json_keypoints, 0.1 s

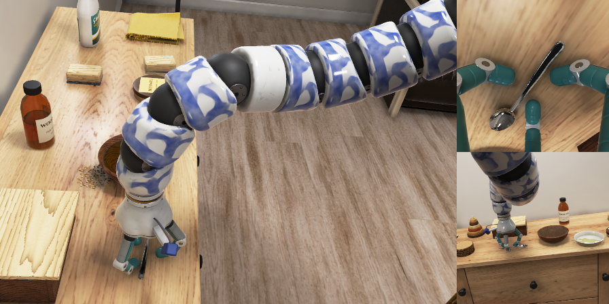R 448 301 1, 0 0 -100, 72 69 0, 40, tips 0 -28 133, 24 14 132, -24 14 133. Camera 56 654 688, 44 -63 -64, -75 -65 13
{"arm": {"points": [448.6, 300.8, 121.5, 426.8, 280.1, 1.5, 470.0, 321.5, 1.4], "thumb": [0.0, -28.3, 132.8], "index": [23.9, 13.6, 132.4], "middle": [-24.1, 14.1, 132.8]}}

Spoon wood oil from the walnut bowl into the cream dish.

{"arm": {"points": [448.2, 300.9, 128.6, 426.4, 280.3, 8.7, 469.6, 321.6, 8.6], "thumb": [0.0, -28.2, 132.8], "index": [24.4, 13.5, 132.5], "middle": [-24.6, 14.2, 132.8]}}
